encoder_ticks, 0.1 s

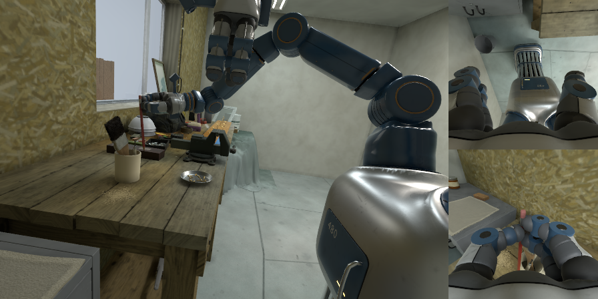R joints 10 51 -18 83 -70 -58 119, 699 -244 258, 82 55 -16, 56 -82 11, 0, tips 0 -10 108, 15 8 112, -16 7 112. L joints -25 24 -2 95 -19 70 122, 444 59 356, 0 0 -100, 0 -100 0, 115, tips 0 72 116, 15 -71 117, -15 -71 117. Torso joints 316. Camera 422 424 325, 4 -97 -24, -99 -7 13
2163,2623,1838,2993,1251,1392,3408,0,0,-10,108,15,8,112,-16,7,112,1759,2320,2030,3134,1834,2845,3434,115,0,72,116,15,-71,117,-15,-71,117,316

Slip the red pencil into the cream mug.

2199,2608,1862,3011,1328,1371,3391,0,0,-2,102,15,0,106,-16,1,108,1759,2320,2030,3134,1834,2845,3434,115,0,72,116,15,-71,117,-15,-71,117,316
